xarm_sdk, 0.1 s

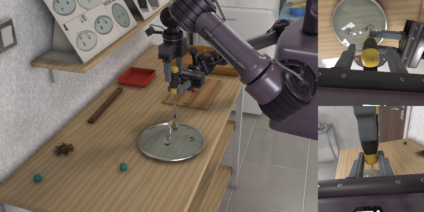R 491 -11 192, 9 99 -6, 100 -9 0, 26. L 493 -6 252, 0 0 -100, -8 -100 0, 60. Base. Camera -89 1085 830, 44 -75 -49, -87 -49 -4
right.set_servo_cartesian([491.2, -11.5, 192.3, -177.8, -86.7, 82.9])
right.set_gripper_position(203)
left.set_servo_cartesian([492.5, -5.6, 251.8, 180.0, 0.1, -4.9])
left.set_gripper_position(467)
base.move(0.0, 0.0, 0.0)

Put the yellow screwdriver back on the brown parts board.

right.set_servo_cartesian([490.7, -11.6, 193.0, -178.6, -86.7, 83.7])
right.set_gripper_position(0)
left.set_servo_cartesian([492.7, -3.5, 284.2, 180.0, 0.0, -4.8])
base.move(0.1, 0.0, 0.0)
